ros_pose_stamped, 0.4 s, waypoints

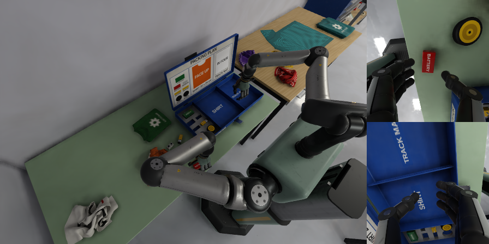R 509 -338 150, -1 0 -100, -99 13 1, 34, tips 0 -27 145, 23 25 147, 0 25 147, -23 25 147. L 328 190 77, 1 0 -100, 99 -17 1, 55, tips 0 37 145, 23 -35 147, 0 -36 147, -23 -35 147. Base. Camera 170 489 1053, 39 -35 -85, -64 -77 3
right_pose: {position: {x: 0.5092, y: -0.3378, z: 0.1502}, orientation: {x: 0.658, y: -0.753, z: -0.002, w: 0.005}}
right_gripper: {position: 0.0339}
right_thumb: {thumb_x: 0.0000, thumb_y: -0.0268, thumb_z: 0.1449}
right_index: {index_x: 0.0230, index_y: 0.0251, index_z: 0.1467}
right_middle: {middle_x: 0.0000, middle_y: 0.0248, middle_z: 0.1465}
right_ring: {ring_x: -0.0230, ring_y: 0.0247, ring_z: 0.1467}
left_pose: {position: {x: 0.3280, y: 0.1904, z: 0.0767}, orientation: {x: 0.765, y: 0.643, z: 0.005, w: 0.003}}
left_gripper: {position: 0.0550}
left_thumb: {thumb_x: 0.0000, thumb_y: 0.0371, thumb_z: 0.1452}
left_index: {index_x: 0.0230, index_y: -0.0351, index_z: 0.1469}
left_middle: {middle_x: 0.0000, middle_y: -0.0356, middle_z: 0.1467}
left_ring: {ring_x: -0.0230, ring_y: -0.0354, ring_z: 0.1467}
base: {forward: 0.0000, left: 0.0000, turn_left: 0.000}

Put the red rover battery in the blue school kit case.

right_pose: {position: {x: 0.5093, y: -0.3379, z: 0.1502}, orientation: {x: 0.658, y: -0.753, z: -0.003, w: 0.005}}
right_gripper: {position: 0.0336}
right_thumb: {thumb_x: 0.0000, thumb_y: -0.0263, thumb_z: 0.1451}
right_index: {index_x: 0.0230, index_y: 0.0250, index_z: 0.1467}
right_middle: {middle_x: 0.0000, middle_y: 0.0242, middle_z: 0.1465}
right_ring: {ring_x: -0.0230, ring_y: 0.0241, ring_z: 0.1466}
left_pose: {position: {x: 0.3286, y: 0.1926, z: 0.0662}, orientation: {x: 0.766, y: 0.643, z: 0.005, w: 0.003}}
left_gripper: {position: 0.0428}
left_thumb: {thumb_x: 0.0000, thumb_y: 0.0274, thumb_z: 0.1437}
left_index: {index_x: 0.0230, index_y: -0.0302, index_z: 0.1464}
left_middle: {middle_x: 0.0000, middle_y: -0.0305, middle_z: 0.1462}
left_ring: {ring_x: -0.0230, ring_y: -0.0305, ring_z: 0.1462}
base: {forward: 0.0000, left: 0.0001, turn_left: 0.000}
